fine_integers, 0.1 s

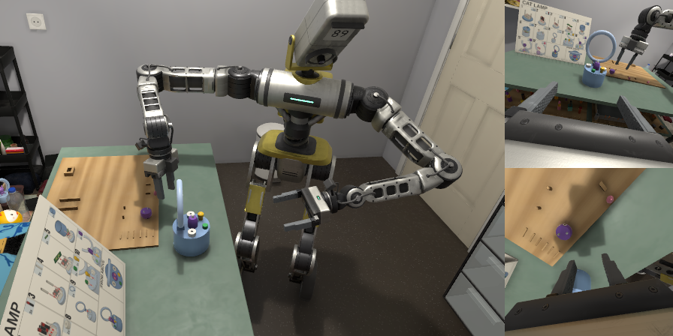R 394 -350 98, 7 12 -99, -99 16 -5, 47. L 419 13 129, 40 -89 -21, -91 -41 -1, 110. Base. Camera 1208 40 798, -82 -13 -56, -22 97 9
39385,-34979,9770,-19583,22845,705,4707,41852,1266,12886,16917,-11089,13776,11000,0,0,0

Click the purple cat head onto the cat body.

41830,-38838,8360,-18648,23238,1587,4707,41878,1268,12861,16921,-11084,13774,11000,6,1,0
